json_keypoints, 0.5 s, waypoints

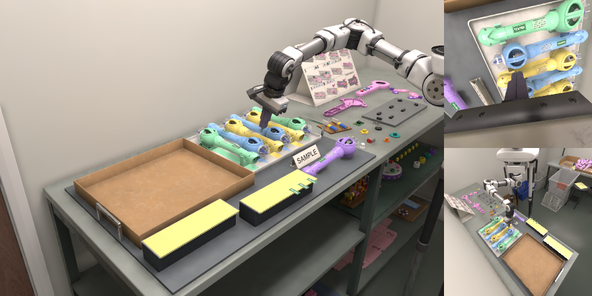R 774 50 136, 22 -14 -97, 83 -50 26, 0. Base. Camera 579 1234 663, 25 -85 -46, -96 -28 0
{"arm": {"points": [748.0, 66.7, 252.3, 765.8, 54.7, 133.9, 782.4, 44.7, 139.1]}, "base": [0.0, 0.0, 0.000]}

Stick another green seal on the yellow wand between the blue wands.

{"arm": {"points": [785.8, -2.1, 229.6, 790.9, -6.5, 109.3, 808.0, -16.5, 112.1]}}
